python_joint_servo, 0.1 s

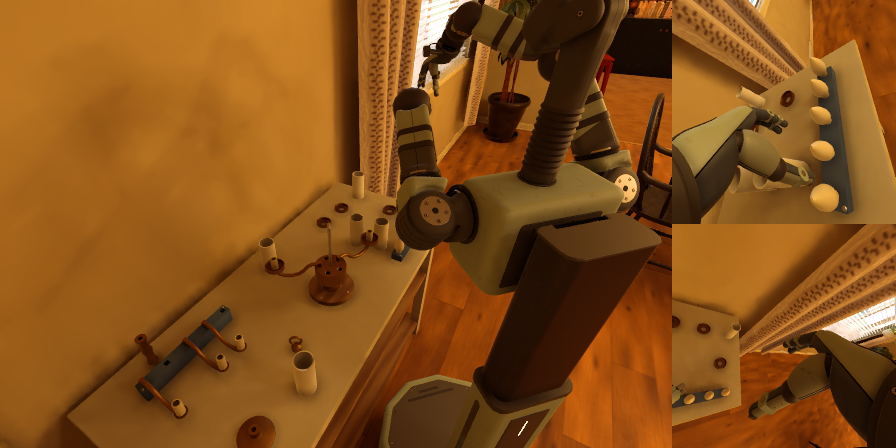R joints 148 -7 56 53 73 -38 -30, 554 -15 1331, 0 0 -100, 100 0 0, 81, tips 13 -11 103, 20 89 104, 5 90 105, -9 34 55. L joints 124 -11 26 113 25 24 15, 482 44 912, -1 0 -100, -99 11 1, 69, tips 12 2 105, 20 -80 105, 5 -80 105, -8 -34 55. Torso joints 793. Base. Camera -432 515 1642, 78 -18 -60, -25 -97 -2
right.servo_j([2.580, -0.118, 0.979, 0.933, 1.266, -0.660, -0.527])
right.gripper.move(0.081)
right.move_thumb(0.013, -0.011, 0.103)
right.move_index(0.020, 0.089, 0.104)
right.move_middle(0.005, 0.090, 0.105)
right.move_ring(-0.009, 0.034, 0.055)
left.servo_j([2.159, -0.189, 0.454, 1.965, 0.438, 0.420, 0.257])
left.gripper.move(0.069)
left.move_thumb(0.012, 0.002, 0.105)
left.move_index(0.020, -0.080, 0.105)
left.move_middle(0.005, -0.080, 0.105)
left.move_ring(-0.008, -0.034, 0.055)
torso.move(0.793)
base.move(0.000, 0.000, 0.000)

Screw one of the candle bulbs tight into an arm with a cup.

right.servo_j([2.582, -0.119, 0.978, 0.931, 1.267, -0.663, -0.528])
right.move_thumb(0.013, -0.010, 0.103)
right.move_middle(0.006, 0.090, 0.105)
right.move_ring(-0.009, 0.034, 0.056)
left.servo_j([2.102, -0.202, 0.540, 1.937, 0.615, 0.417, 0.392])
left.move_thumb(0.013, 0.002, 0.105)
left.move_index(0.020, -0.079, 0.105)
left.move_ring(-0.008, -0.034, 0.056)
